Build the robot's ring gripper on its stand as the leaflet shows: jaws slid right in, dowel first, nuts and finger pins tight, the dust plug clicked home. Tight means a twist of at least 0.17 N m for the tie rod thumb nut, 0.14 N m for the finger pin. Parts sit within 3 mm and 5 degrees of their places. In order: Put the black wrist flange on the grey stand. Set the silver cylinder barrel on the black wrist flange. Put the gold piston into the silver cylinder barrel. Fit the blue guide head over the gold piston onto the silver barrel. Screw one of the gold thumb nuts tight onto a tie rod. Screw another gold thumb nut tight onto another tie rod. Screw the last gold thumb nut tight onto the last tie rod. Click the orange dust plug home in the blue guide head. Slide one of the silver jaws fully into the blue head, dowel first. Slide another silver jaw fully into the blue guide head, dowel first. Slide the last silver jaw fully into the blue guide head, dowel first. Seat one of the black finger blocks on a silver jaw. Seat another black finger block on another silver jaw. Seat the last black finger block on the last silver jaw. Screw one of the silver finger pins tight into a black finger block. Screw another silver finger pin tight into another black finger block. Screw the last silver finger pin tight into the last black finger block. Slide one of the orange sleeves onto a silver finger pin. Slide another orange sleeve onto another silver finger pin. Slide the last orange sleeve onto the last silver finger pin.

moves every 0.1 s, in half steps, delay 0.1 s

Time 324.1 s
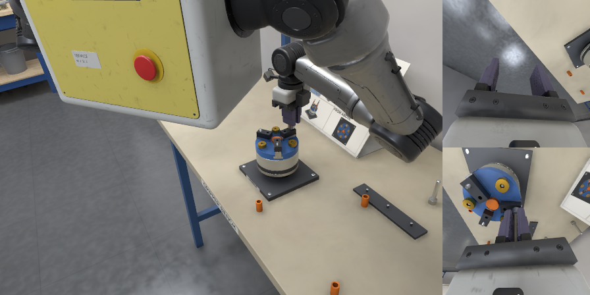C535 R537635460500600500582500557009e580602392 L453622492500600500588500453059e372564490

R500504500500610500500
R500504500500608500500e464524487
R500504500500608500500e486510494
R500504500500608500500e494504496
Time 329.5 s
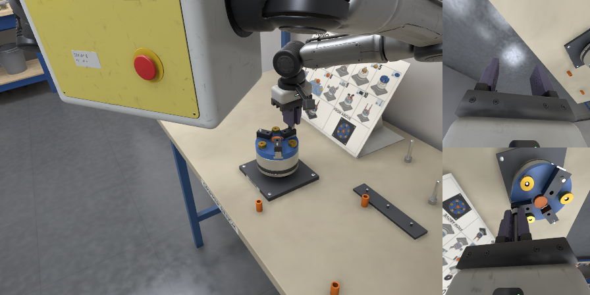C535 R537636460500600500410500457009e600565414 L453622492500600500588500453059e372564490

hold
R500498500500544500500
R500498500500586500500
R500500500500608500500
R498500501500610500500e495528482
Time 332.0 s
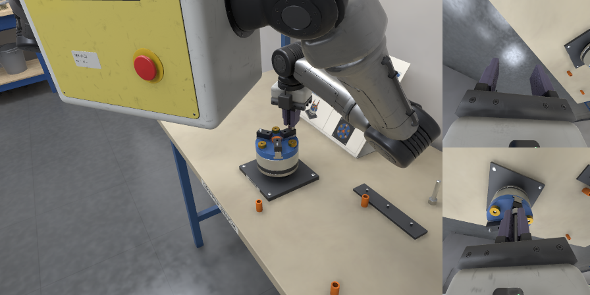C535 R537636460500600500578500437009e577605390 L453622492500600500588500453059e372564490

R500500500500610500500
R498500501500610500500e438532484
R498500501500612500500
R498500501500604500510
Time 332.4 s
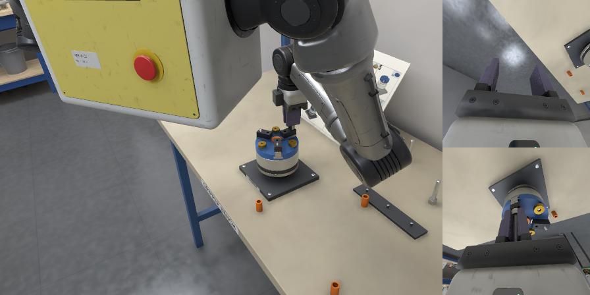C535 R538636460500600500509500400009e564612386 L453622492500600500588500453059e372564490

R497500499500566500500
R500500500500526500500
R500500500
hold
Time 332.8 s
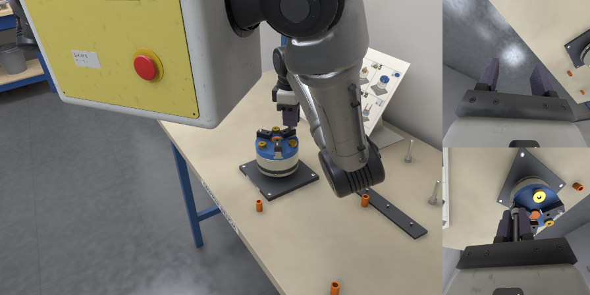C535 R537636460500600499460499408018e554616385 L453622492500600500588500453059e372564490

hold
hold
hold
hold
R500500500500454500500
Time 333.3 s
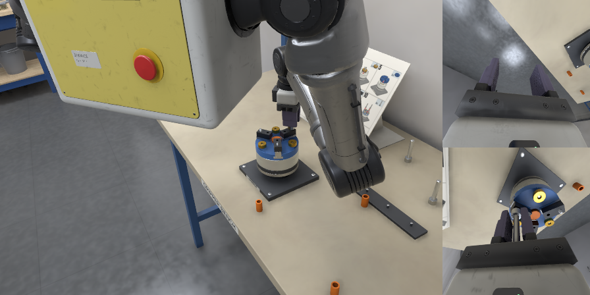C535 R537636460500600499460499408019e554616385 L453622492500600500588500453059e372564490

R501500502500408500500e568474510
R503498501500386500500
R502500499501386502500
R497500499501386502500
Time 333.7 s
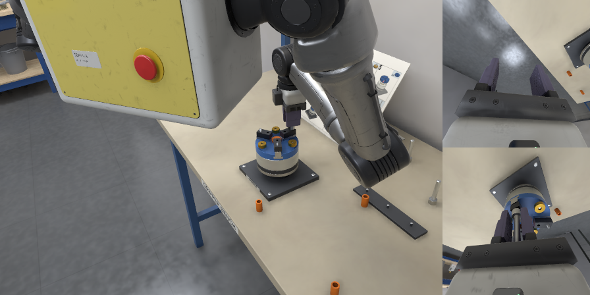C535 R538636460501600500521500402019e564612386 L453622492500600500588500453059e372564490

R500500500500386500500
R501498502500388500500
R501500502498388501500
R500500500498386501500e553456525
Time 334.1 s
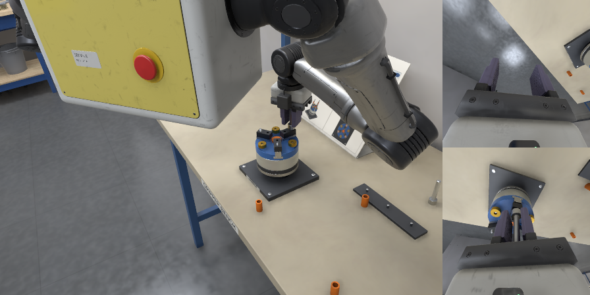C535 R537636460501600501586500448019e577604390 L453622492500600500588500453059e372564490

R500500500498386501500
R502500499500388500500
R500500500500388500500
R500500500500386500500
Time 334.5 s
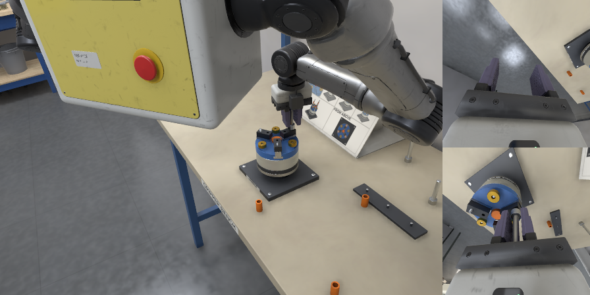C535 R537636460501600500596499527019e586596395 L453622492500600500588500453059e372564490

R500498500498386501500
R500498500498386501500
R500500500500386500500
R500500500500386500500
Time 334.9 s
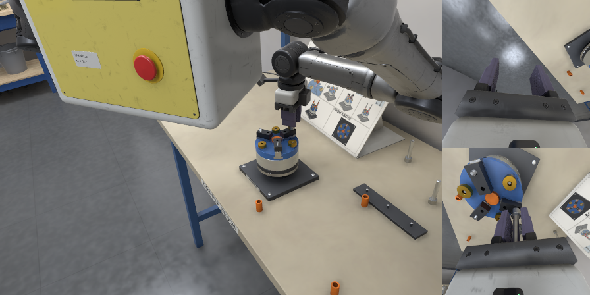C535 R537636460500600500546500589019e592588400 L453622492500600500588500453059e372564490

R500500500500386500500
R500500500498388501500
R500500500498388501500
R500498500500386500500
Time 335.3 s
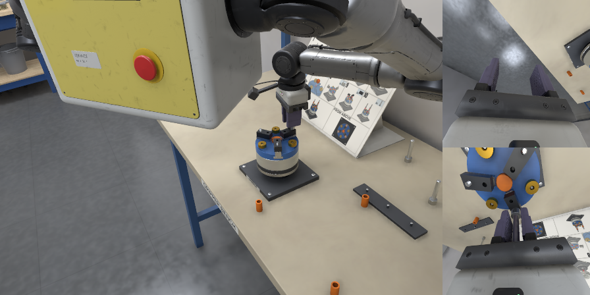C535 R537636460500600500467500594019e596580404 L453622492500600500588500453059e372564490

R500498500501386502500
R500500500500386500500
R500500500500386500500
R500500500500386500500
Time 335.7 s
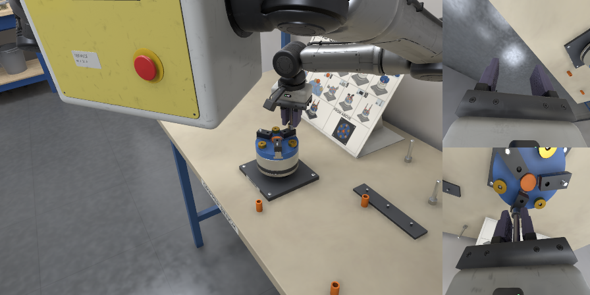C535 R537636460500600500408500540019e599573409 L453622492500600500588500453059e372564490

R500500500500388500500
R500500500500388500500
R500498500498394501481
R500498500498432501500
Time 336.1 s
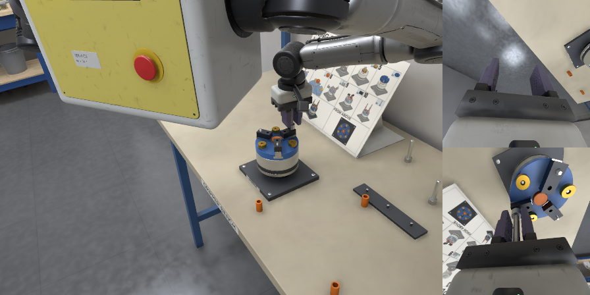C535 R537636460500600500408500461019e600566413 L453622492500600500588500453059e372564490

R500500500500474500500
hold
hold
hold
